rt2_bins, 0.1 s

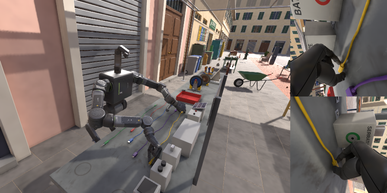R 600 -377 15, 5 -68 -73, 100 7 1, 2, tips 17 35 124, 17 58 126, 6 45 62, -10 43 56, -22 42 51. L 554 319 13, 0 68 -73, -100 1 1, 13, tips 15 -27 124, 15 -66 125, 7 -44 74, -10 -40 66, -21 -39 59. Base. Camera 855 -923 653, -47 80 -38, 85 53 5

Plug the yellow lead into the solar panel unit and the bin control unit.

0 128 128 128 128 128 128 255 128 128 128 128 128 128 128 128 128 128 128 128 128 128 128 128 128 128 128 128 128 236 128 126 128 128 130 128 128 128 128 128 128 128 128 128 128 128 128 128
